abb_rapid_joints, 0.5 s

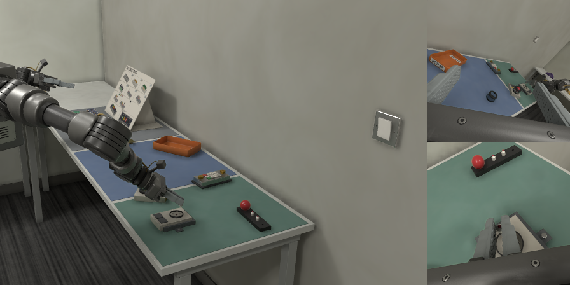R joints 31 87 -76 120 0 -70 -60, 418 -614 74, 57 -59 -58, -72 -69 0, 10. L joints 36 44 -15 107 -53 16 -97, 570 196 316, 38 -92 -7, -86 -38 35, 110. Torso joints 725. Base. Camera -680 -1577 826, 75 56 -35, 61 -79 3
T_ROB_R: MoveAbsJ [31.0,86.5,-75.7,120.1,-0.3,-69.7,-60.0], vmax, fine, tool0;
T_ROB_R: g_MoveTo 10.2;
T_ROB_L: MoveAbsJ [36.5,44.1,-14.5,107.4,-52.8,16.2,-96.8], vmax, fine, tool0;
T_ROB_L: g_MoveTo 110.0;
Set_torso [724.8];
Set_base [0.0,0.0,0.0];

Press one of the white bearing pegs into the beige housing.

T_ROB_R: MoveAbsJ [28.7,84.3,-78.5,117.6,11.9,-69.0,-68.6], vmax, fine, tool0;
T_ROB_R: g_MoveTo 7.4;
